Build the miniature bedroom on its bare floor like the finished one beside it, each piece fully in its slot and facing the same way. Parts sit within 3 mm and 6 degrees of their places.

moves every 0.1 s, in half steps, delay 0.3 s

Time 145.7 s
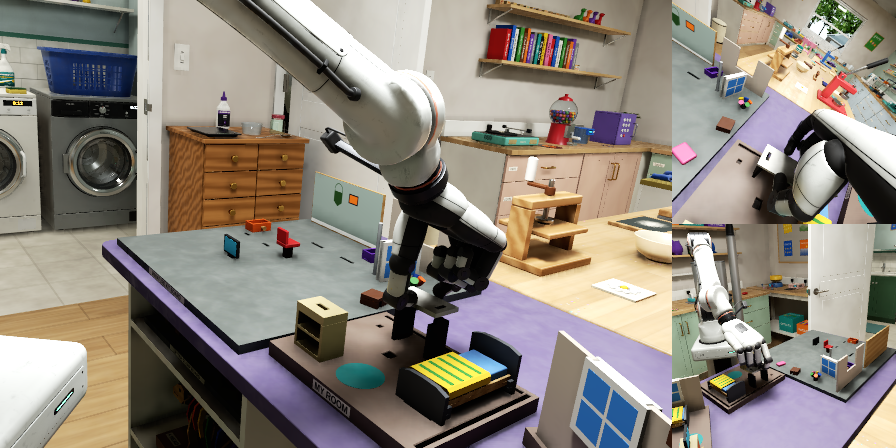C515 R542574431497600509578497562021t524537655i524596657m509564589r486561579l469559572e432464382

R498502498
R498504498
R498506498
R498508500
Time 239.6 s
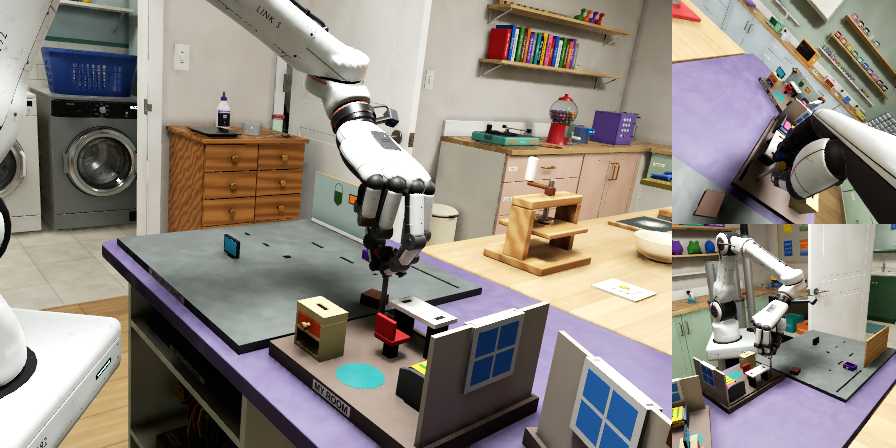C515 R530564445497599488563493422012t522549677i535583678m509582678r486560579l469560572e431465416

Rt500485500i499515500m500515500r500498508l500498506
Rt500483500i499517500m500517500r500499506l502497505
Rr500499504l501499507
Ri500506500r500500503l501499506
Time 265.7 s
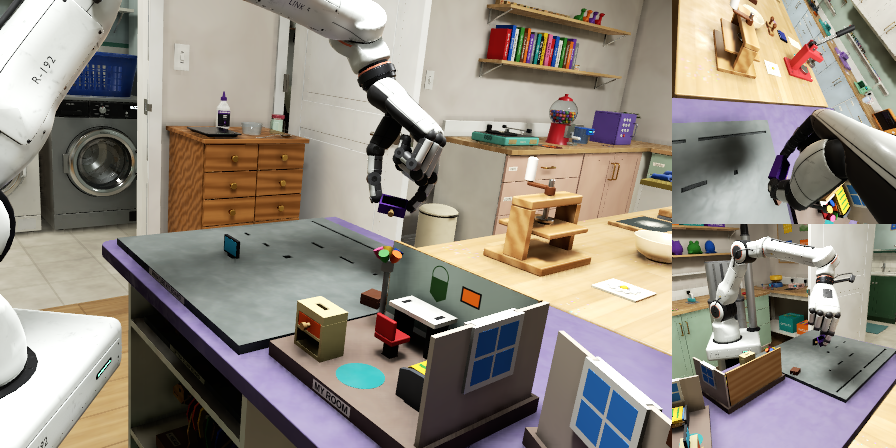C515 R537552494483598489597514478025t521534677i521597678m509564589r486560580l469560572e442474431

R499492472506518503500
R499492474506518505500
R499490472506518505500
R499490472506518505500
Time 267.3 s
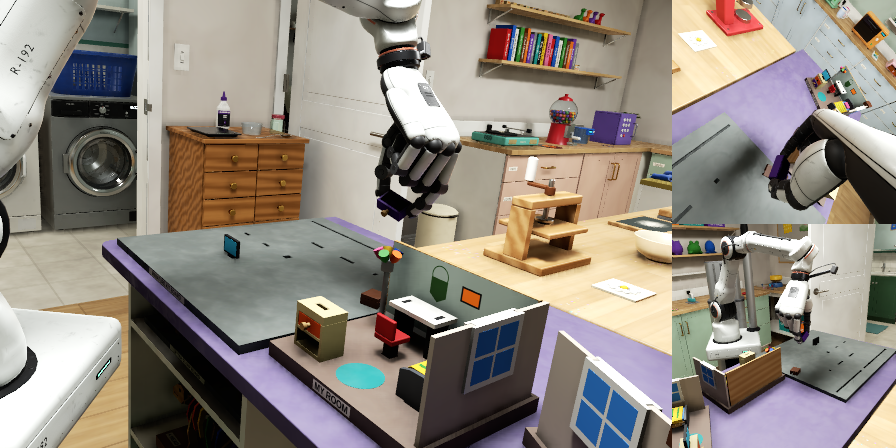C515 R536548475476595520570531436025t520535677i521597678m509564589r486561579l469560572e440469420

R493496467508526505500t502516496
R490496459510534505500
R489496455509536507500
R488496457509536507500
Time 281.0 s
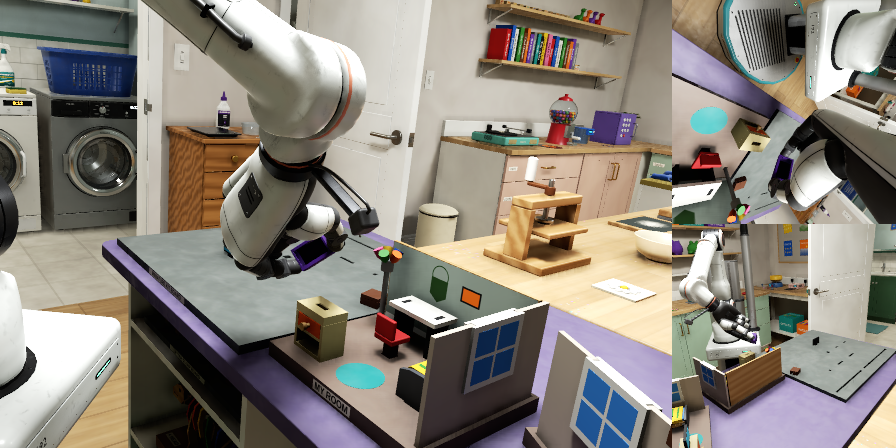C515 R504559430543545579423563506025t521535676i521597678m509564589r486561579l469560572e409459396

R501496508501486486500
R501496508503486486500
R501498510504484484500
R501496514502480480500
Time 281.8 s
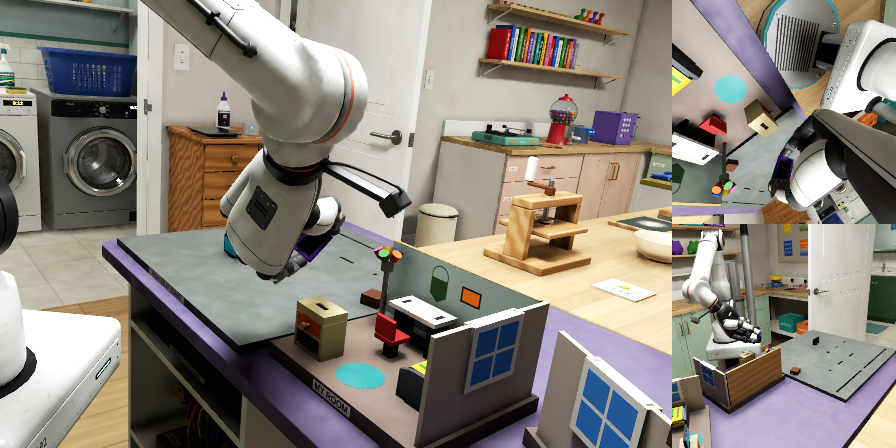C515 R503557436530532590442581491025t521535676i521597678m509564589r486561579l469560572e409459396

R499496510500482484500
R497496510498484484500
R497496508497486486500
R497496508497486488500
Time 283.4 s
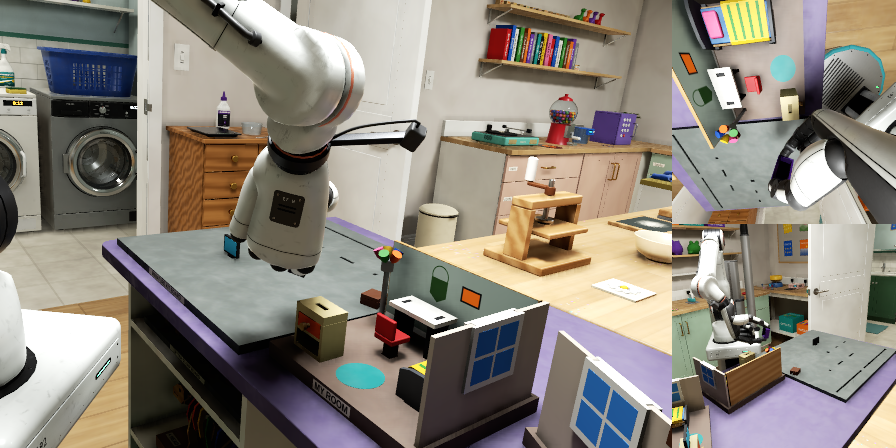C515 R501555443503528596485595472025t521535676i521597678m509564589r486561579l469560572e406459396

hold
R500500500500498500500
hold
hold
R498498500500500498500
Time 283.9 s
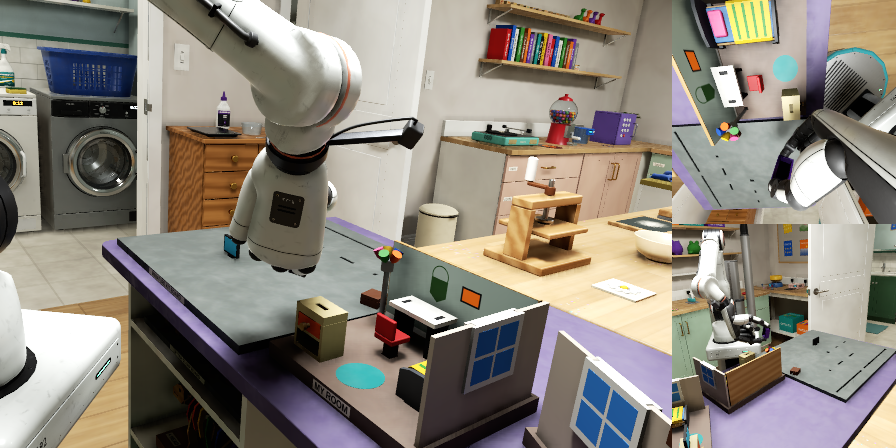C515 R501555443502528596486595472025t521535676i521597678m509564589r486561579l469560572e406459396

R498498500500498498500
R498498502502496496500
R498498502503494494500
R496500502503494494500
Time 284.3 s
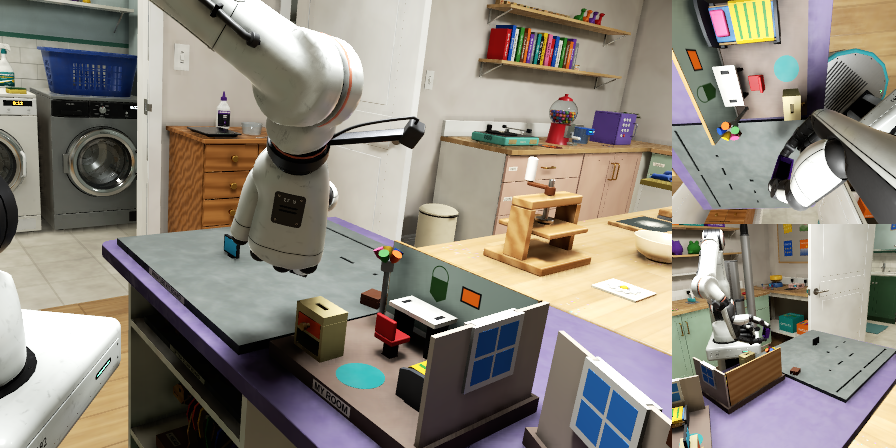C515 R500555443501528596487595472025t521535676i521597678m509564589r486561579l469560572e406459396

R498500502503494492500
R498498504503492492500
R498498504505492492500
R498498504505492494500
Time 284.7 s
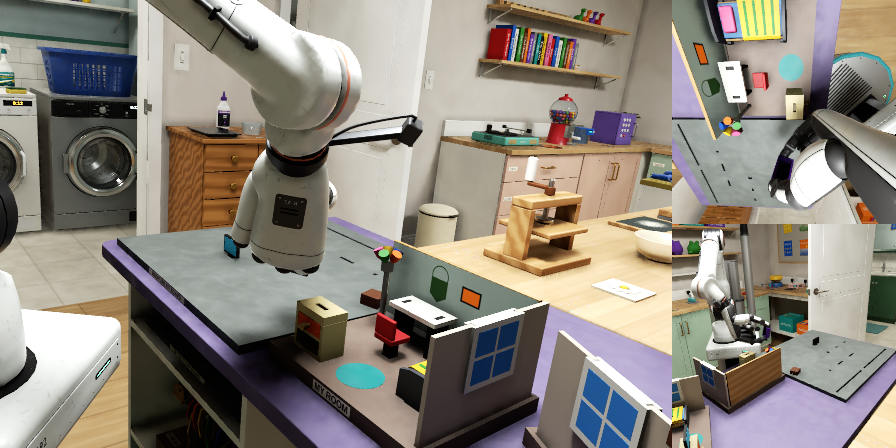C515 R500555444497526597494596474025t521535676i521597678m509564589r486561579l469560572e406459396

R498500504505492494500
R498498504505492494500
R498498504505492494500
R498498504503492494500
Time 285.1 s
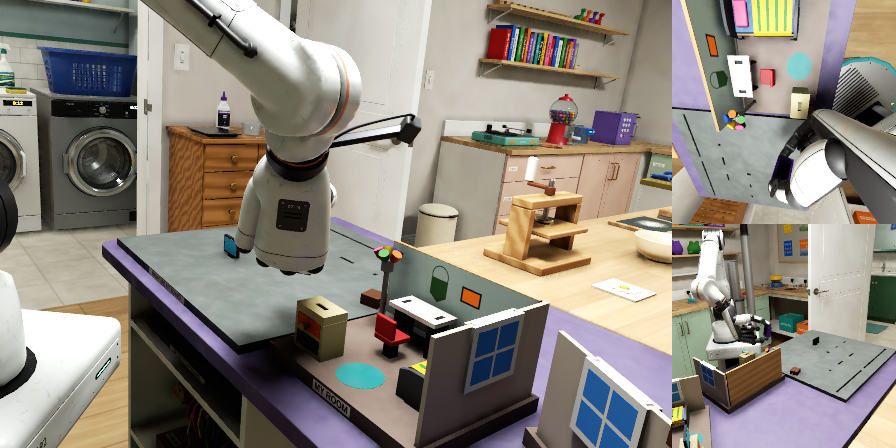C515 R499554445493523597499597477025t521535676i521597678m509564589r486561579l469560572e408459396

R496500504503492494500
R496500504502492496500
R496498502500490496500
R498498502500490496500
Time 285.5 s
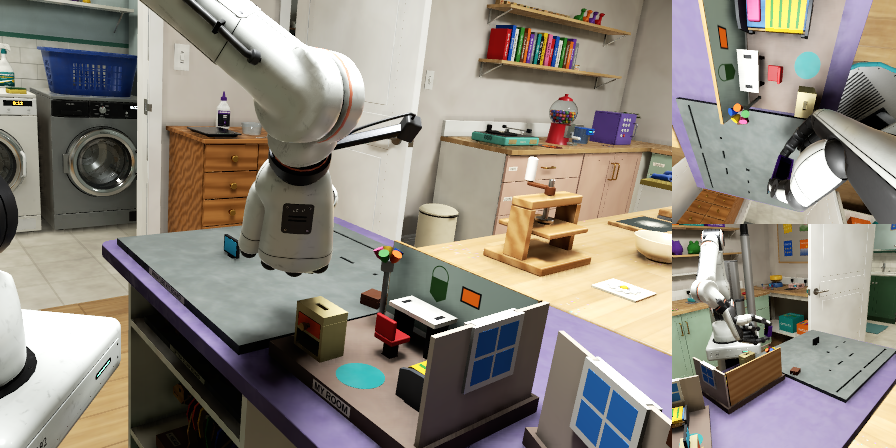C515 R498554446487521597505598479025t521535676i521597678m509564589r486561579l469560572e409459396

R496500504501490494500
R495500506501490494500
R496498504499490494500
R496498504499490492500
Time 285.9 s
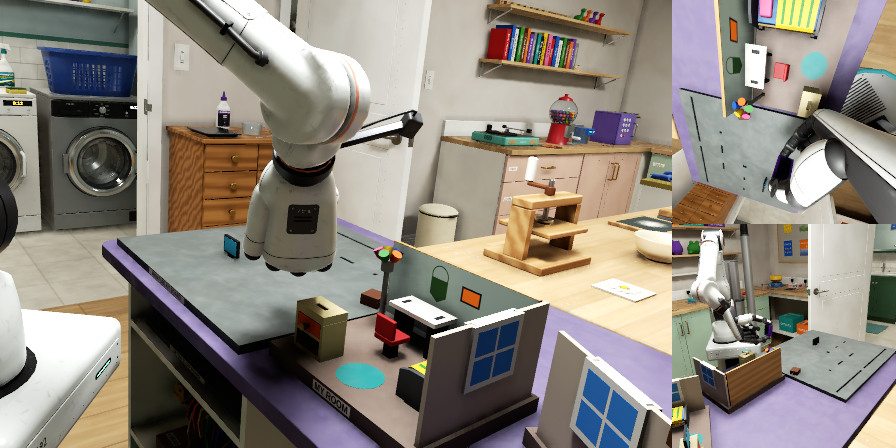C515 R497554447481521596510598480025t521535676i521597678m509564589r486561579l469560572e411459396

R496500504499490492500
R496500504499490492500
R496498504499490492500
R494498503499490490500
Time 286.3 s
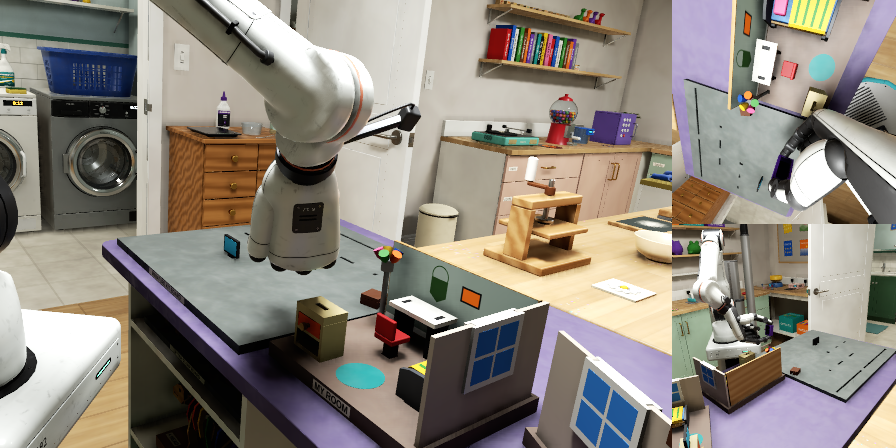C515 R496554448475523594517597480025t521535676i521597678m509564589r486561579l469560572e411459396

R494500503499490488500
R496500504499490488500
R496500504501488488500
R494500503501488488500
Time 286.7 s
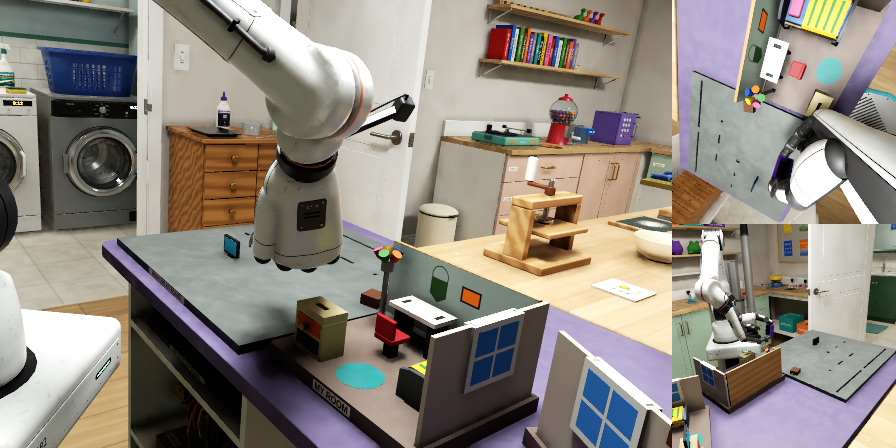C515 R495555449469526591525595481025t521535676i521597678m509564589r486561579l469560572e410459396

R494500501501490488500
R494500501503488488500
R496500504505486488500
R496502504505486486500
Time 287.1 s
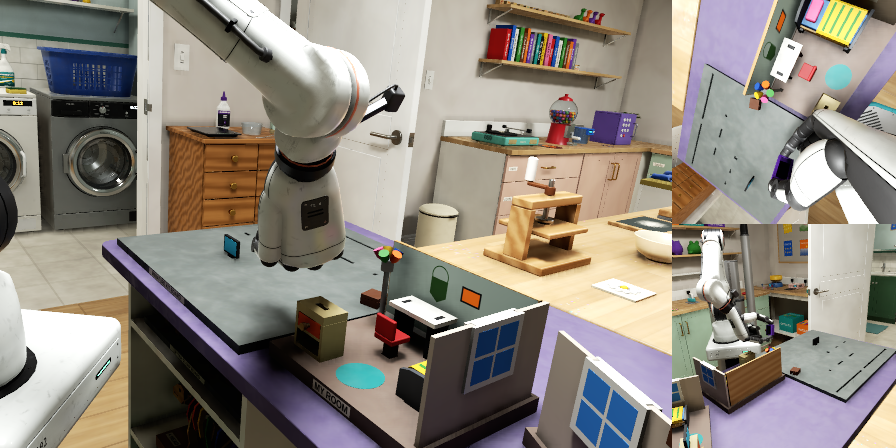C515 R494555450463529588537592485025t521535676i521597678m509564589r486561579l469560572e409459396

R494502503505486486500
R492502503506484485500
R494502503506482483500
R494504503506480483500
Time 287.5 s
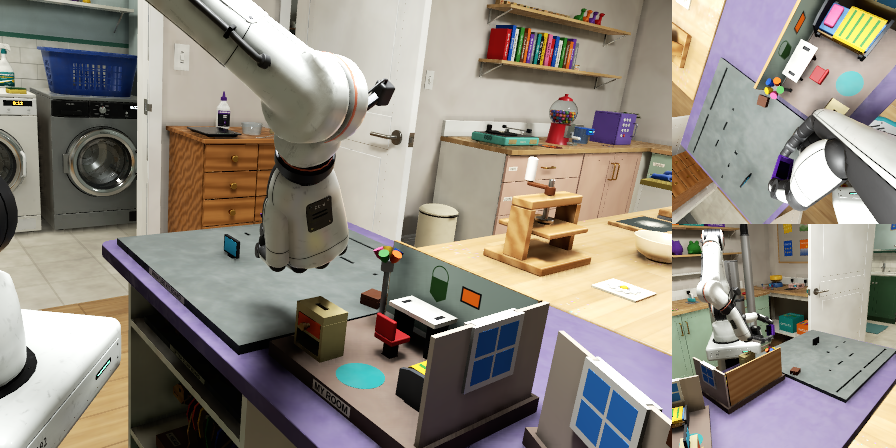C515 R492556450457530585546589493025t521535676i521597678m509564589r486561579l469560572e410459396

R493504505506480481500
R491506505506478479500
R490506503504476478500
R492504503504480480500
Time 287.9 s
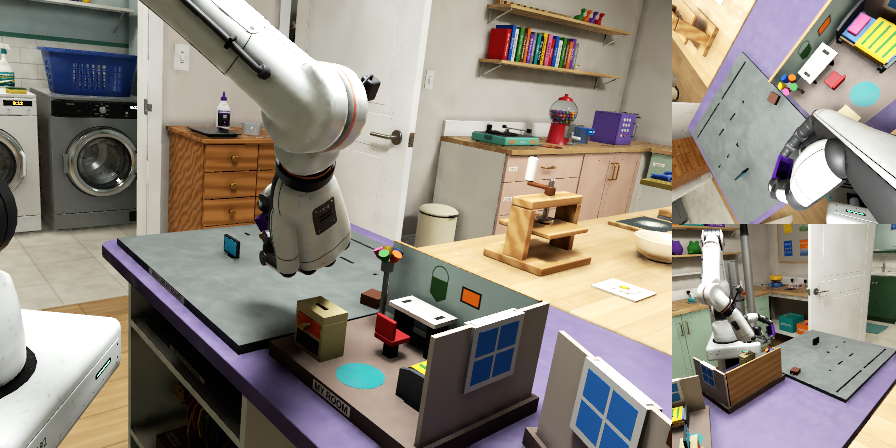C515 R491557451449532579558581504025t521535676i521597678m509564589r486561579l469560572e412460396

R494504501504484484500
R494504501501486486500
R494504501501486486500
R494504501501486486500
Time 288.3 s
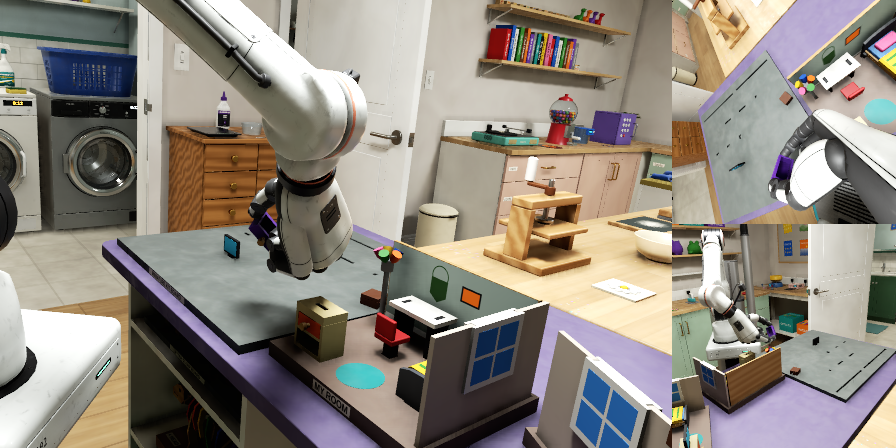C515 R489559452442538572568572517025t521535676i521597678m509564589r486561579l469560572e413460396

R496504502501486486500
R496504502502486484500
R494504501502486484500
R494504499501486486500
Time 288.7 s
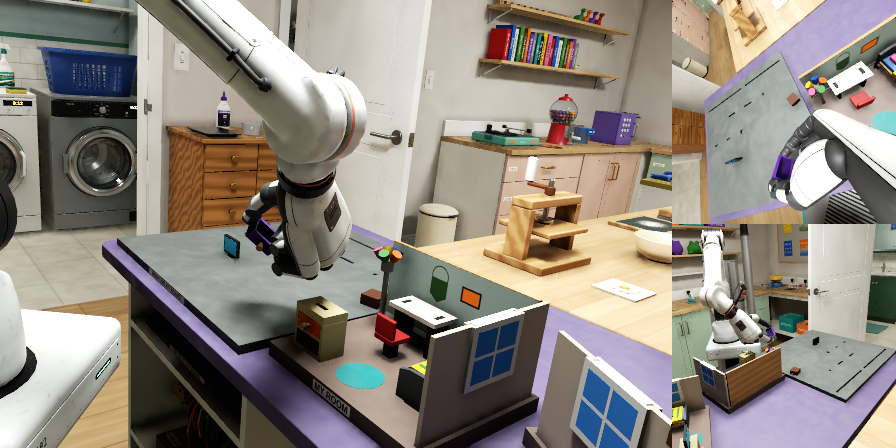C515 R487560452438544565572564525025t521535676i521597678m509564589r486561579l469560572e413460397

R496504500501486486500
R496504502501484486500
R496504502501484486500
R496504500501486486500
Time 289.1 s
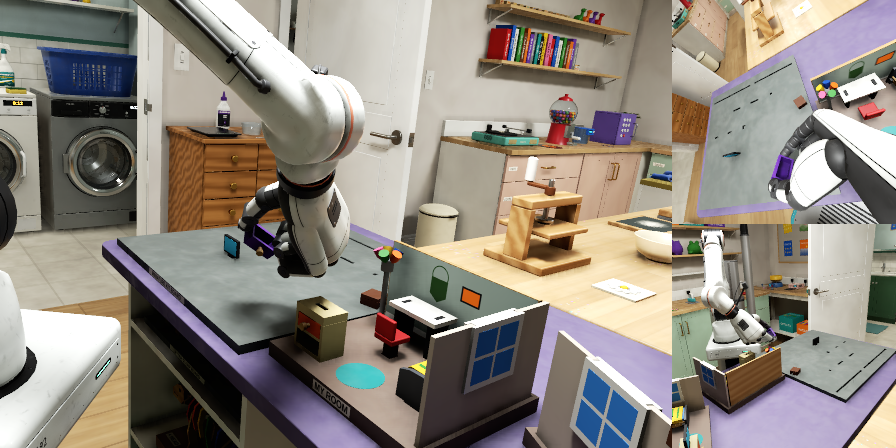C515 R487562452437551559576555534025t521535676i521597678m509564589r486561579l469560572e413460397

R496504500501486486500
R496506500502486484500
R496506500502486484500
R496504500501488488500
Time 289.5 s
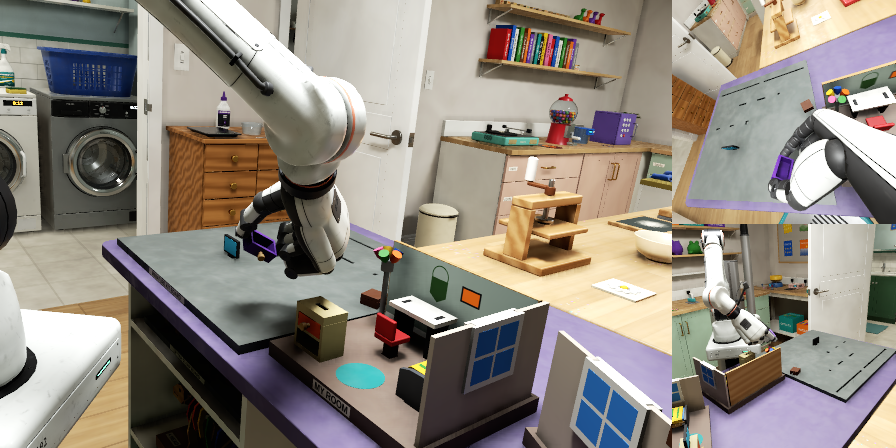C515 R486563452436557551577547544025t521535676i521597678m509564589r486561579l469560572e414460397

R496504500499490490500
R498502500499492492500
R498500500501494494500
hold
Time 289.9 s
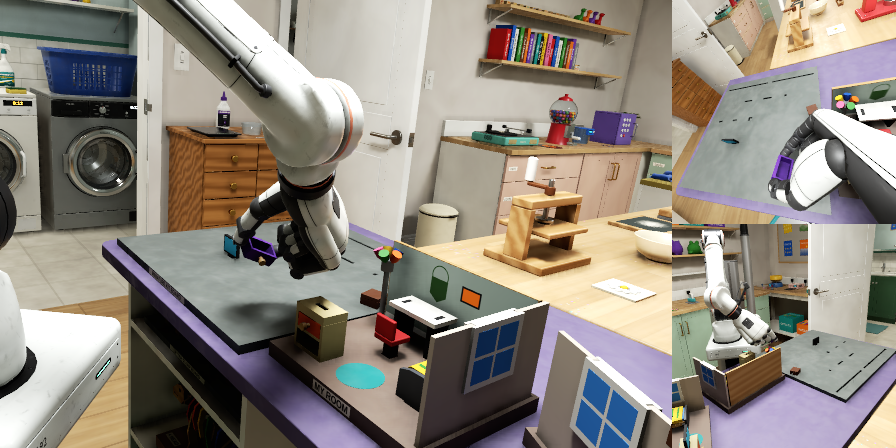C515 R485565452437563546577539551025t521535676i521597678m509564589r486561579l469560572e414460397

R498500498
hold
hold
R500500500500498498500
R500500500500496496500
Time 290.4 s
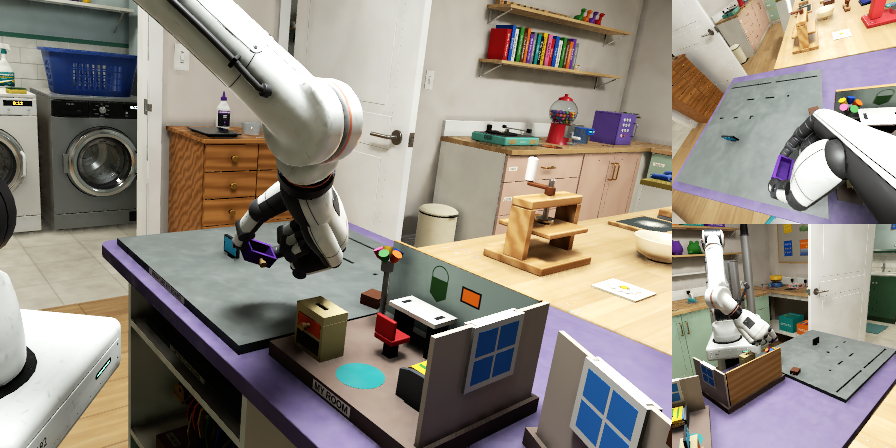C515 R485565452438565544576537553025t521535676i521597678m509564589r486561579l469560572e414460397

R498502500501494492500
R496504498501490490500
R496504498501488488500
R498504500499486486500
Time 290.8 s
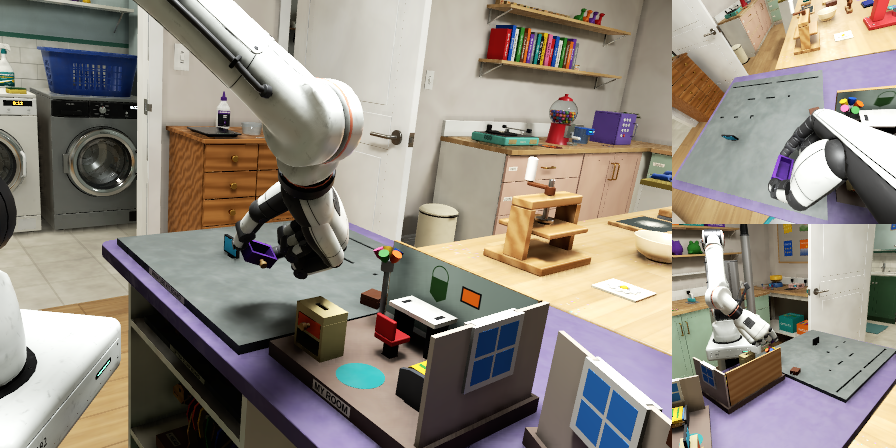C515 R485566452439567542576534555025t521535676i521597678m509564589r486561579l469560572e414460397

R498506500499486486500
R498506500501486486500
R500506498501486486500
R500506498499486486500
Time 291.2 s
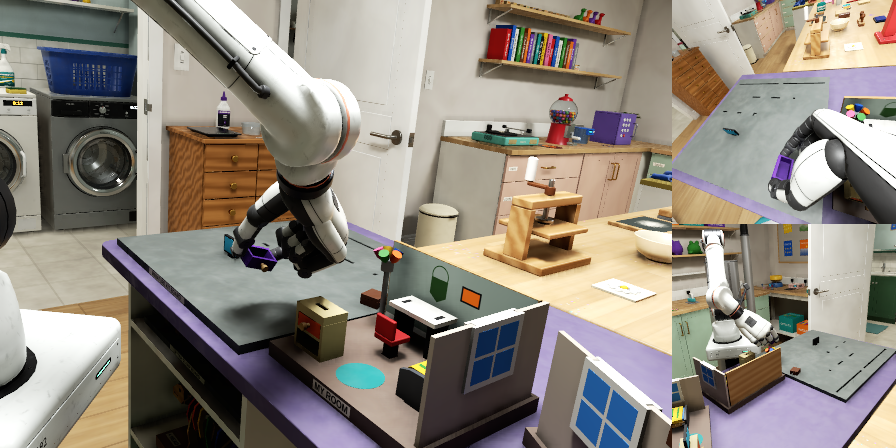C515 R485567451442573536573527563025t521535676i521597678m509564589r486561579l469560572e414460397

R500506500499486486500
R498506500502486484500
R498506500502486484500
R500504498501486486500
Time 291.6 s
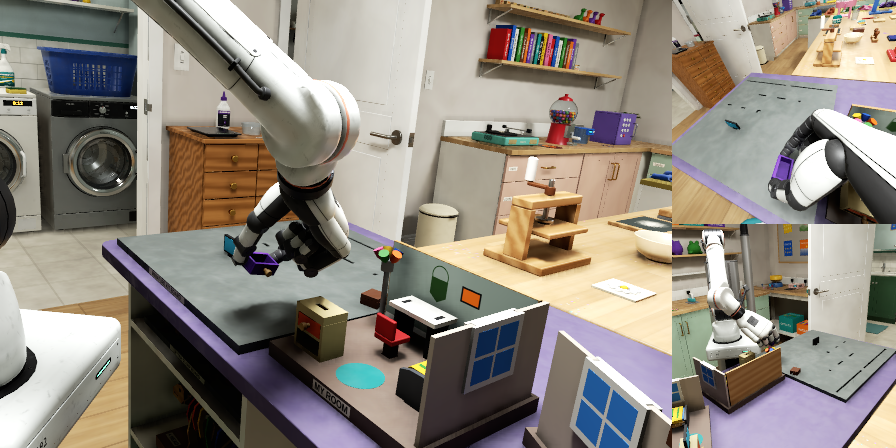C515 R485569451446579530568519571025t521535676i521597678m509564589r486561579l469560572e414460397

R500504498499486488500
R500506498499486486500
R500510500502480480500
R502512498503476474500
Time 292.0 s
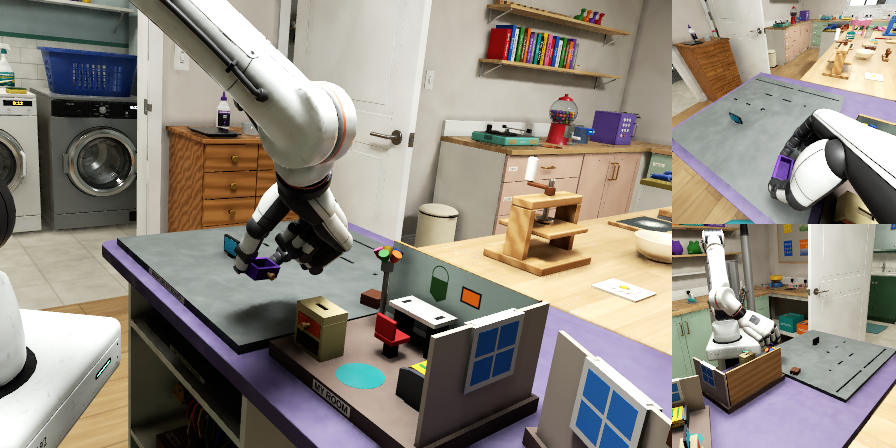C515 R486571451452584525561512578025t521535676i521597678m509564589r486561579l469560572e414460397

R502518498503476474500
R500522496502478476500
R498530498504486484500
R500530498503494492500
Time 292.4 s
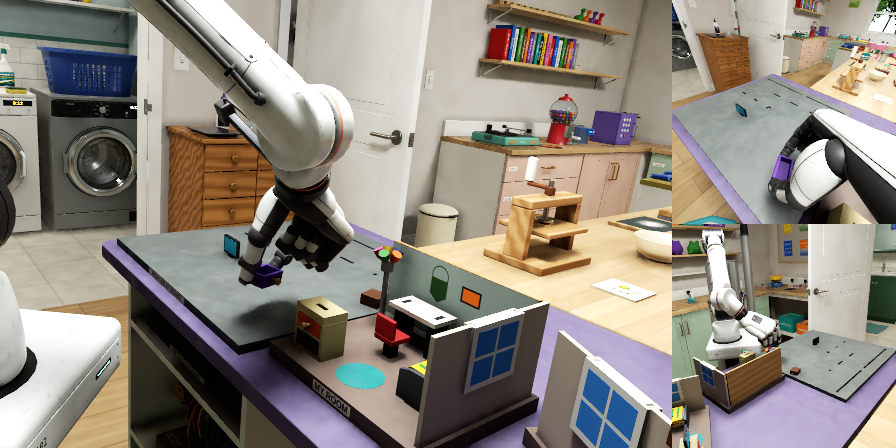C515 R487574450464591519549501587025t521535676i521597678m509564589r486561579l469560572e414460397

R500524498
R498512498
R498504498
hold
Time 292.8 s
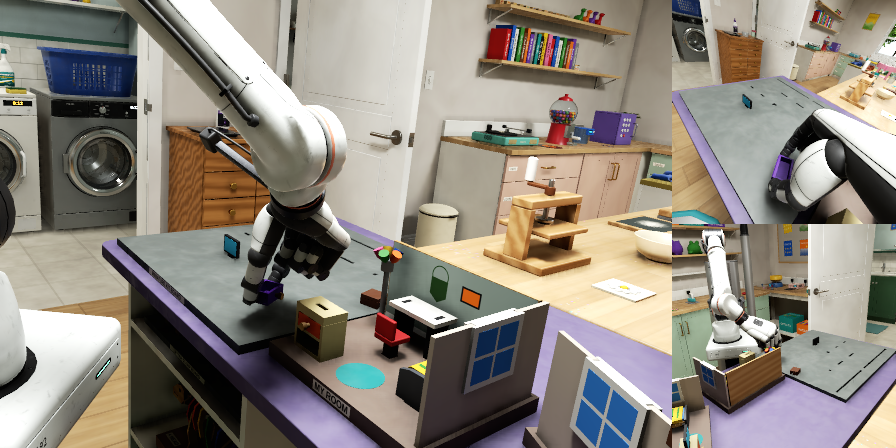C515 R488581450469594518542496591025t521535676i521597678m509564589r486561579l469560572e417460398

hold
hold
R500514500
R500528498500498500500
R500524498
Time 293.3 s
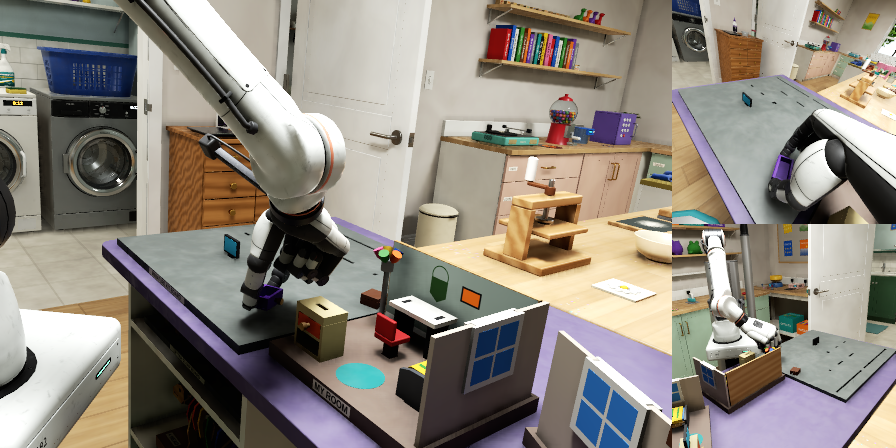C515 R487581450470594518542496590025t521535676i521597678m509564589r486561579l469560572e417460398

R500508498500500498500
hold
R498500500
R500502500
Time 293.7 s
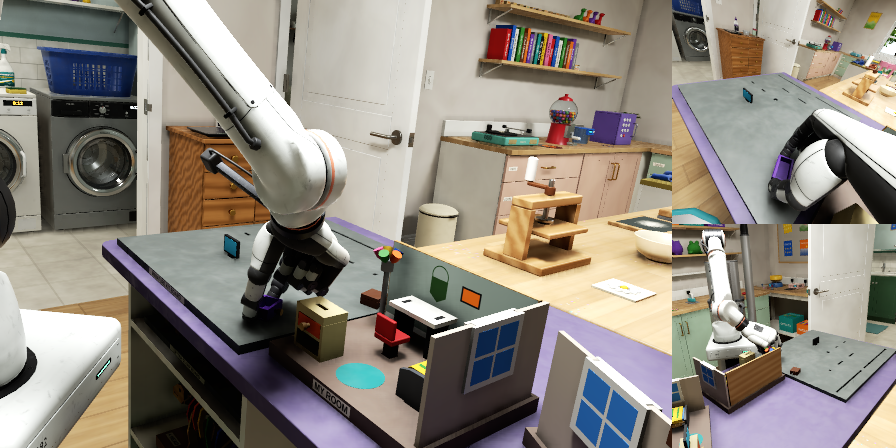C515 R488586450469594518542496591025t521535676i521597678m509564589r486561579l469560572e421461398

hold
R498502498t500515497
hold
hold
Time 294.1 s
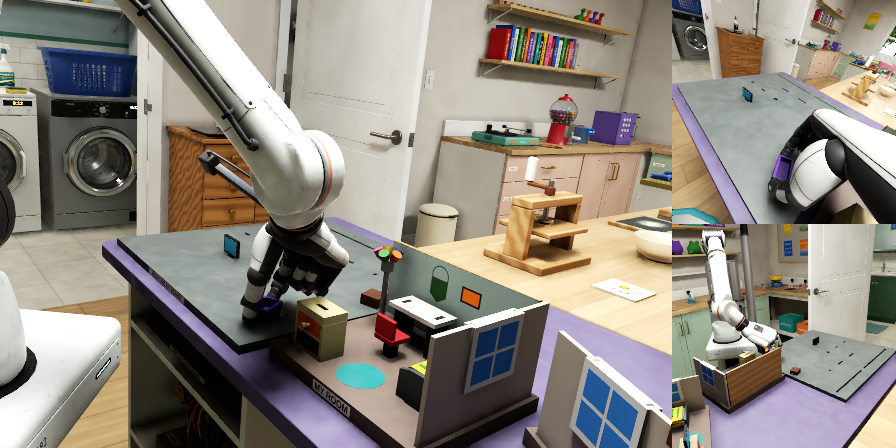C515 R488586450470594518542496591025t522535676i521597678m509564589r486561579l469560572e421461398

Rt500512498i502489498
Rt500504499i501496499
Rt500499500i500501500
Rt500498500
Rt500497500i500501500
Rt500496500i500501500
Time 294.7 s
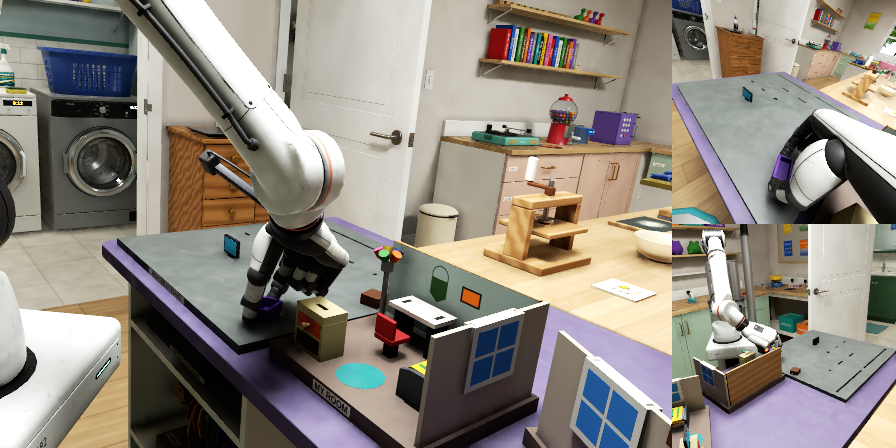C515 R488586450470594518542496591026t522535676i522599678m509564589r486561579l469560572e421461398

Rt500493500i500505499m500499503r500499502l500499502
Rt499492500i500506499m500499508l500500504
Rt499492501i500504500m500499508r500497509l500498505
Rt499493501m500500509r500498506l501497508
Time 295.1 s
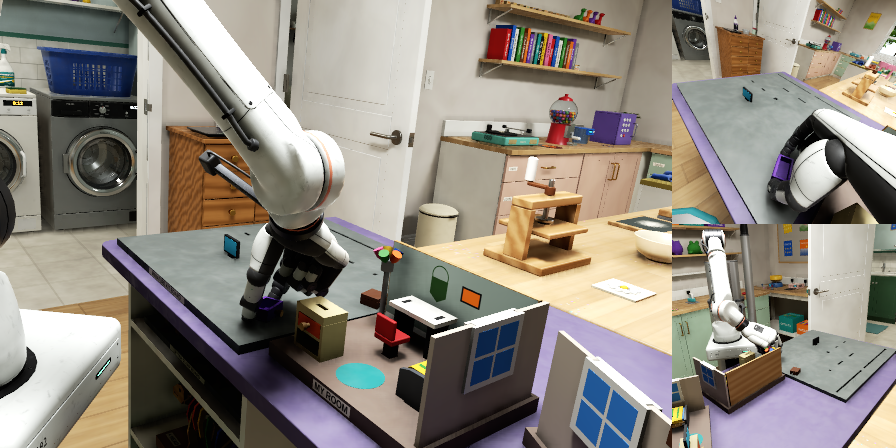C515 R488586450470594518542496591029t522532676i521602678m509564589r486561580l468560573e421461398

Rt499494501m500499508l501498505
R502500496500498500500t498495501i500499500m500499507r500500503
R509496493500496500500l501500502
R513496491500496500500m500500502r500500503
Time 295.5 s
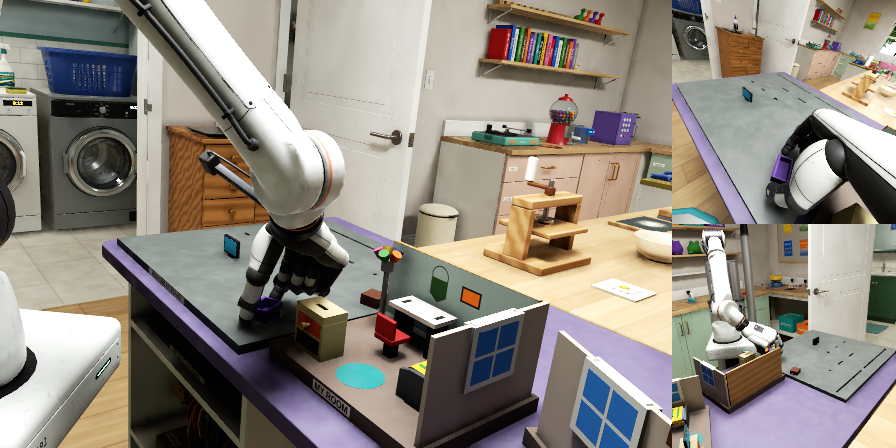C515 R488586450470594517542497591036t522526677i521606678m509562602r486558587l469557581e421461398

R513498493498496502500t500501500r500500503l501500502
R511500495498496502500t501504499r500500503l500499502
R506500497r500500503
Rr500499502l500499501
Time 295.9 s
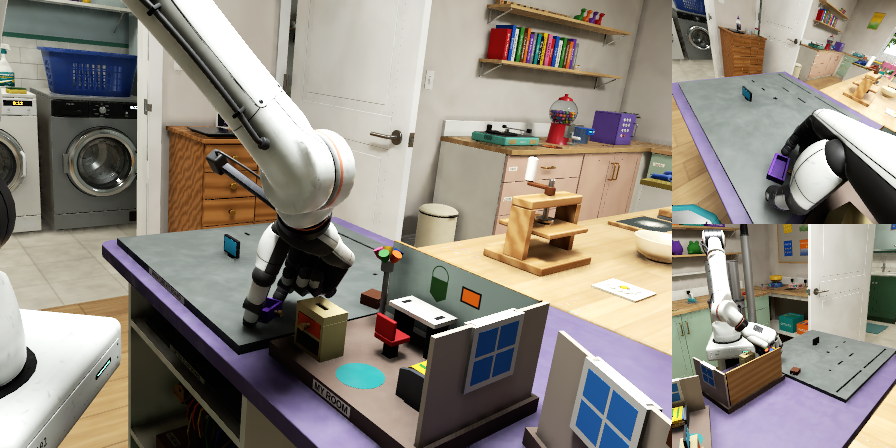C515 R490586449469594516539498592039t520523677i521605678m509562605r486558591l470557583e424461398

Rt500501500
hold
Rl501500500
hold
R500500500500498498500
R500502500t500503500i500497500
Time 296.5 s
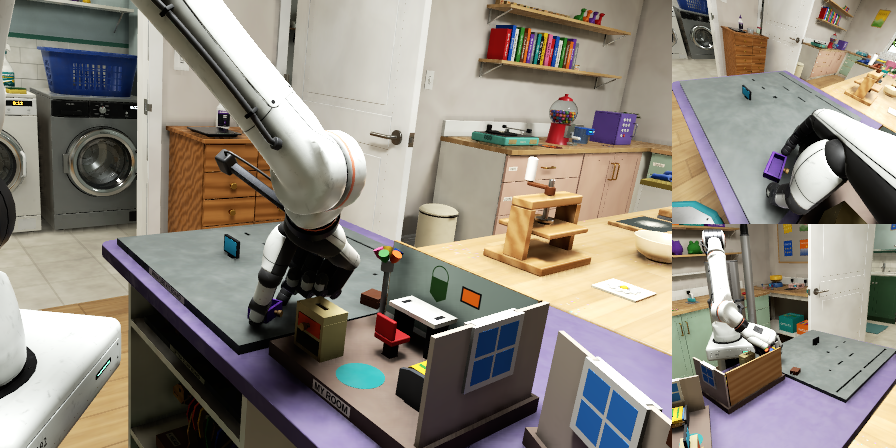C515 R491586448468594515538498592035t521527677i521605678m509562605r486557594l470555584e425461398

R500502500t500505500i500495500
Ri500495500
Rt500505500i500495500
R498500500t500504500i500495500
Rt500504500i500495500
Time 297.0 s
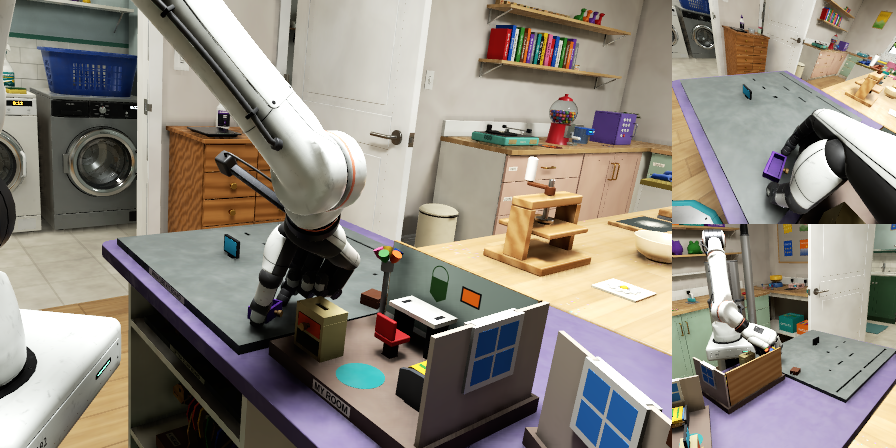C515 R491586448469594515538498593031t522530677i522602678m509562605r486557594l470555584e426461398

Rt499500500i500499500
Rt500506499i500494499m500500499r500500499l500500499
Rt500511497i501489497m500500496r500500496l500500496
Rt501516496i502485496m500500495l501501496
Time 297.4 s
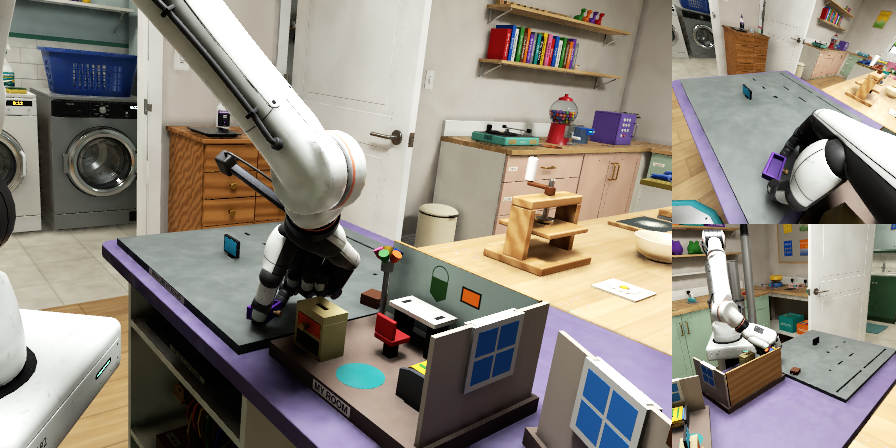C515 R491586449469594515538498593026t522533677i522598678m509562605r486557594l470555584e426461398

R500498500t501515497m500500495r500500496l501501496
R500484500t501516497m500500495r500500496l501501496
R498470498t501515497i501486497m500500496r500500496
R498464498m500500496r500501496l500501497
R500468500m500500496r499501496l500501497
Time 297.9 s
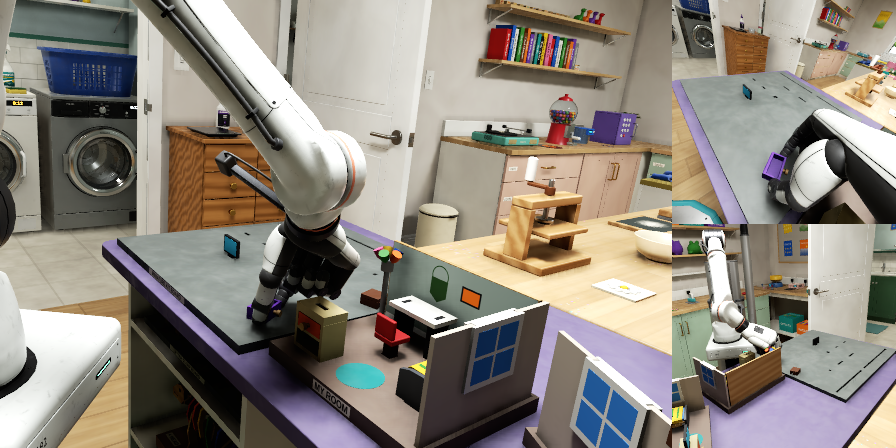C515 R491584449469594515538498593024t522534676i522597678m509562598r486557587l470557578e425461398

R500478500
R498488498m500500496r499501496l500501497
hold
R500498500m500501497r500502498l500501498
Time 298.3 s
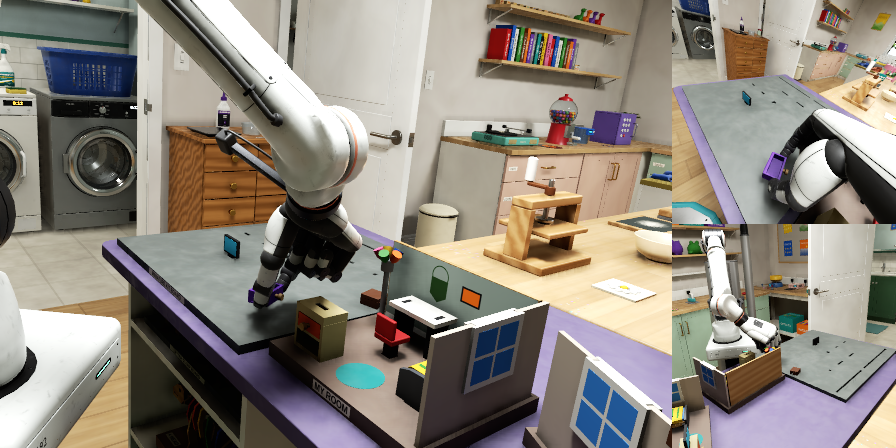C515 R491579449469594515538498593024t522534676i521597678m509562593r486557583l470558575e420460398

hold
Rm500502498r500502499
hold
Rr499502499
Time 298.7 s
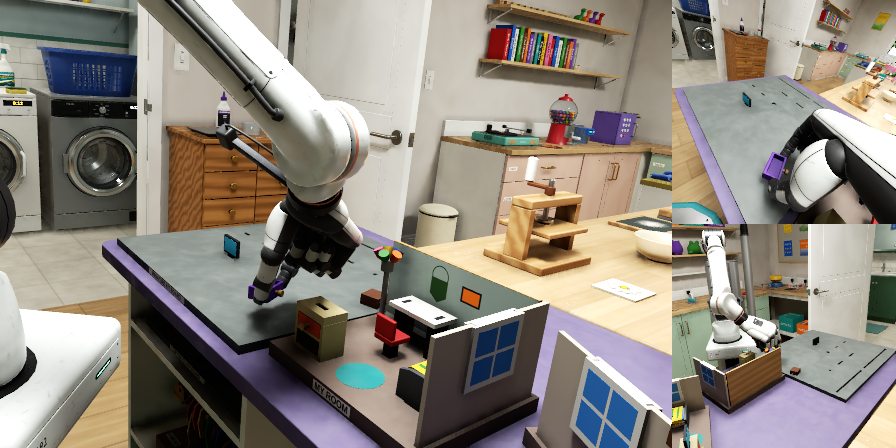C515 R491578449469594515538498593024t522534676i521597678m509563590r486559581l469559573e420460398

R500498502 B500498500
R499498506 B500496500
R499498508 B500495500
R499498510 B500494500
R499500512 B500493500
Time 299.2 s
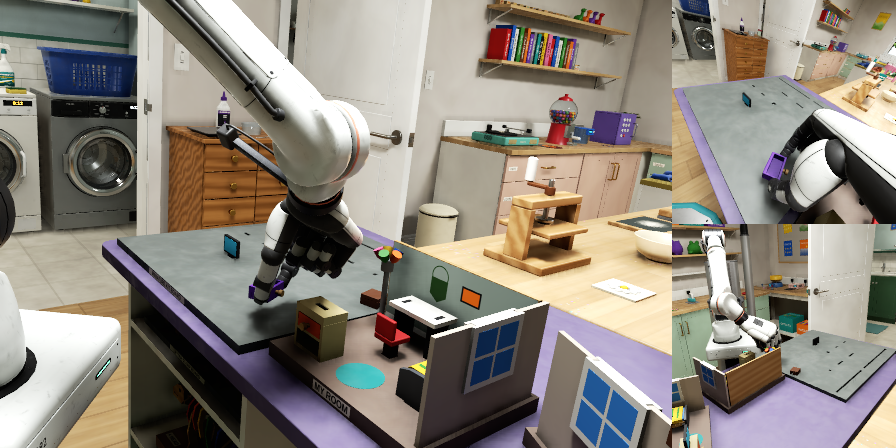C515 R491578449469594515538498593025t522534676i521597678m509564589r485561580l469559572e420460397

R499500514 B500492500
R500498516 B500491500
R500498520 B500490500
R500498520 B500489500
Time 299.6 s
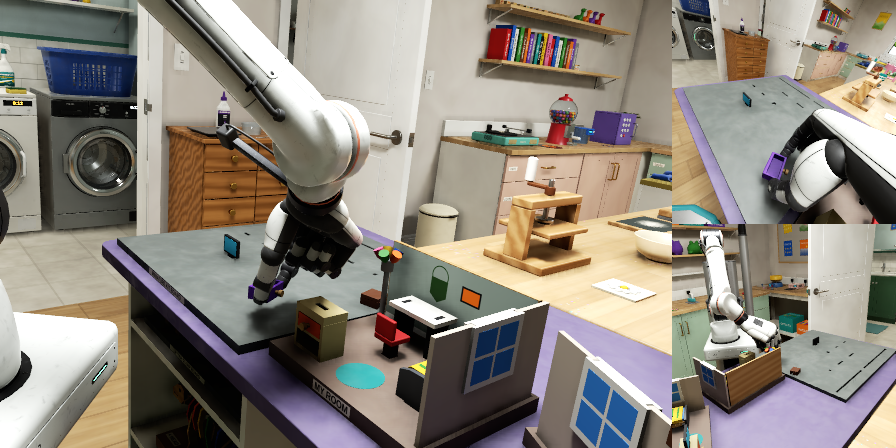C515 R491578449469594515538498593025t522534676i521597678m509564589r485561580l469559572e421460395

R498498524 B500488500
R499498524 B500487500
R499500526 B500486500
R499498526 B500486500
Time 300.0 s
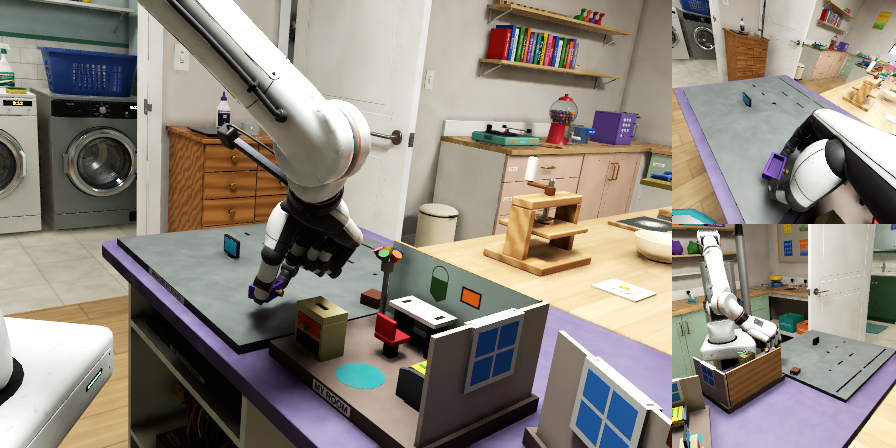C515 R491578449469594514537498593025t522534676i521597678m509564589r485561580l469559572e421461391

R499498530 B500485500
R499498530 B500484500
R499498530 B500484500
R501498530 B500483501
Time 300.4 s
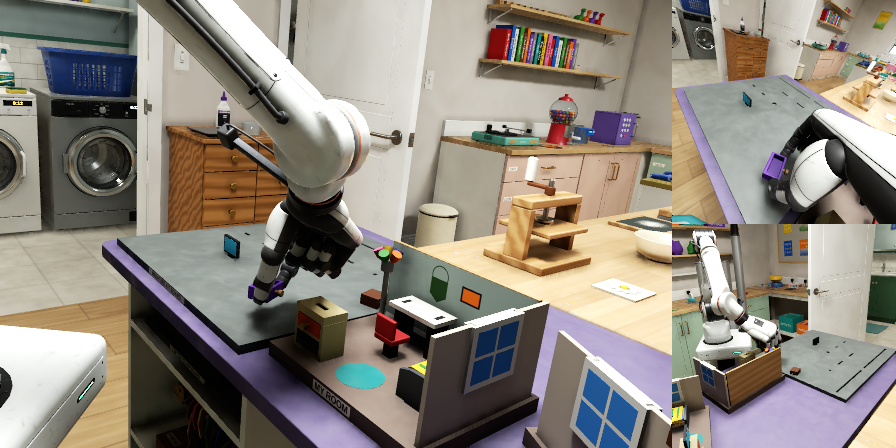C515 R491578449469594514537498593025t522534676i521597678m509564589r485561580l469559572e422461386

R501498532 B500483501
R499498532 B500483500
R499498532 B500484500
R499498532 B500484500
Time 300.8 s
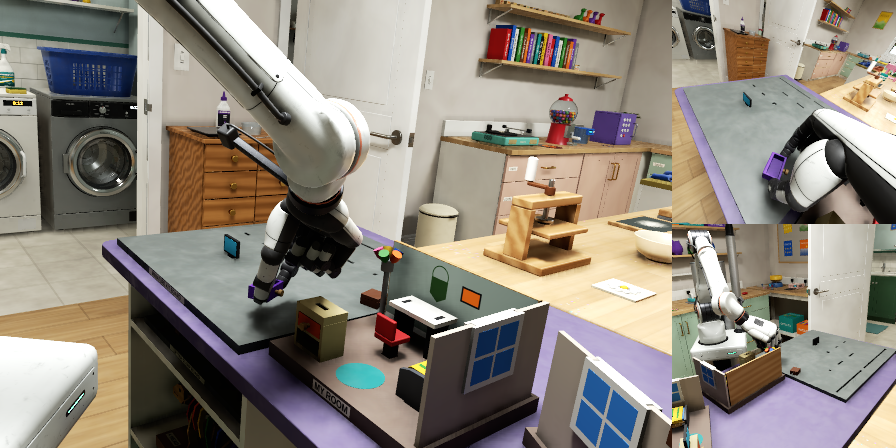C515 R491578449468594514537498593025t522534676i521597678m509564589r485561580l469559572e424461380

R499500532 B500483500
R501498530 B500483500
R501498530 B500483500
R499498530 B500484500
